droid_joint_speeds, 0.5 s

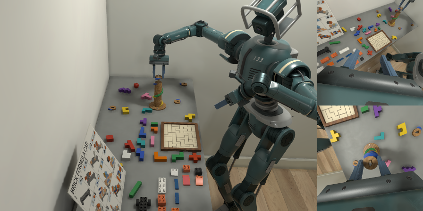R joints 90 89 -94 103 -83 80 -51, 387 -451 206, 8 16 -98, 90 -44 0, 40. L joints 83 77 -60 114 -59 73 -31, 419 235 394, 24 -66 -71, -94 -34 0, 62. Torso joints 434. Base. Camera 1231 1304 1135, -38 -78 -50, -91 42 3

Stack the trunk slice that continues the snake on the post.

[-0.10, -0.01, -0.06, -0.02, -0.03, -0.15, -0.02, 0.69, 0.00, 0.00, 0.00, 0.00, 0.00, 0.00, 0.00, 0.44, 0.000, 0.000, 0.000, 0.000]
